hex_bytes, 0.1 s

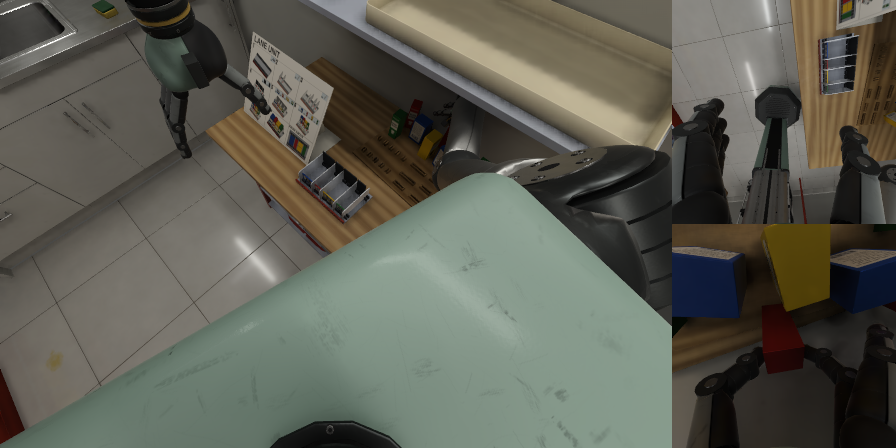R 441 700 691, 13 95 27, -53 -17 83, 36, tips 0 -29 145, 23 93 137, 0 25 146, -23 94 136. L -191 317 326, 0 100 0, 86 0 52, 126, tips 0 76 145, 23 -74 147, 0 -74 147, -23 -74 147. Base. Head -31 66. Camera 820, 0 91 40, 100 0 0

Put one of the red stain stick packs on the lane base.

81D83A7537647527D5D5B8008008008007F18078008008008007E980D801804800800800800000800800800800800800800800800800800800800800800800800
